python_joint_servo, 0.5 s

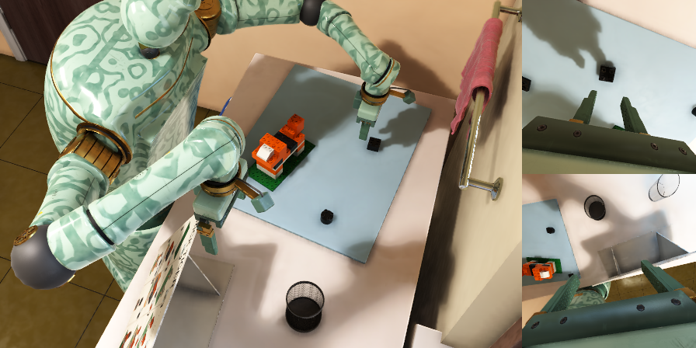R joints 159 55 -107 111 -101 129 -171, 442 -266 1052, 0 0 -100, 0 -100 0, 110. L joints 91 47 -74 92 117 -115 -98, 582 269 770, -2 -1 -100, 1 -100 1, 44. Torso joints 154. Base. Camera 701 -678 1868, -24 53 -82, 92 38 -2
right.servo_j([2.769, 0.963, -1.872, 1.945, -1.771, 2.258, -2.978])
right.gripper.move(0.110)
left.servo_j([1.585, 0.815, -1.294, 1.614, 2.050, -2.008, -1.705])
left.gripper.move(0.044)
torso.move(0.154)
base.move(0.000, 0.000, 0.000)

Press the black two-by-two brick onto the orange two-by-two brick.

left.servo_j([1.529, 0.749, -1.271, 1.452, 1.942, -1.941, -1.801])
